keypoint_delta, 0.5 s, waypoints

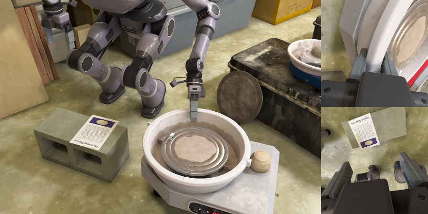R -382 570 1133, 0 100 0, -88 0 47, 94. L 135 857 1044, -3 76 -65, -4 -65 -76, 30. Camera 1216, 0 61 79, 100 0 0

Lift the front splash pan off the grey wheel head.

R500500500 L519499511491519522490481477
